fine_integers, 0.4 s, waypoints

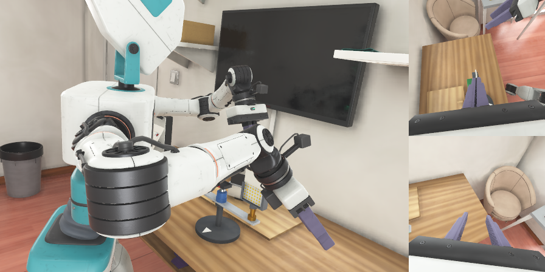R 507 -319 253, 67 0 -74, 0 -100 0, 54. L 453 -37 310, 23 -36 -90, -86 -51 -1, 2. Base. Camera 150 -849 600, 16 95 -26, 99 -14 9
50700,-31926,25326,-29281,-13,-11291,5432,45258,-3667,30967,25024,-14247,5680,180,0,0,0

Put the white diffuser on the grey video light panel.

50702,-31922,25325,-29344,-93,-11205,5432,45276,-3664,29921,25039,-14134,5596,0,-44,-2,5
